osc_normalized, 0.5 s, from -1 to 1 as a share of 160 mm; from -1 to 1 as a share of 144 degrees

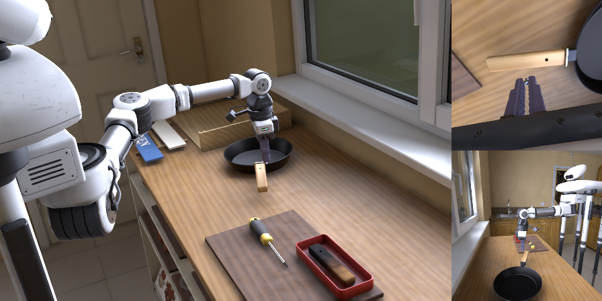R 827 273 117, 1 -1 -100, 42 91 0, 8. Base. Camera 74 -891 760, 43 81 -40, 85 -52 -12

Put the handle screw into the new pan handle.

[0.070, 0.227, -0.097, -0.003, 0.000, 0.056, 1.00, 0.000, 0.000, 0.000]
